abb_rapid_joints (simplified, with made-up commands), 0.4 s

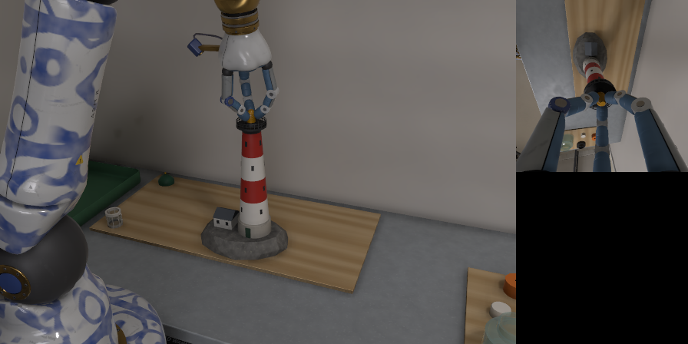R joints 78 16 77 97 -17 70 30, 485 -94 290, 18 -1 -98, 87 -47 16, 11, tips 0 -14 146, 12 7 146, -11 6 146. Torso joints 478. Base. Camera -274 -427 571, 83 35 -44, 38 -92 -2
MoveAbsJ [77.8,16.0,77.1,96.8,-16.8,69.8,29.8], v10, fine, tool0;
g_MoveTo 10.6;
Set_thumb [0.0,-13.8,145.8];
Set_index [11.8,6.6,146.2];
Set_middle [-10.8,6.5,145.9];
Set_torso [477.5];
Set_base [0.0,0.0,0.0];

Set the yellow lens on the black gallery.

MoveAbsJ [77.8,16.1,77.1,96.9,-16.8,69.7,29.9], v10, fine, tool0;
g_MoveTo 15.6;
Set_thumb [0.0,-16.8,146.1];
Set_index [14.2,8.3,146.6];
Set_middle [-13.1,8.0,146.3];
Set_base [-0.1,0.2,0.0];
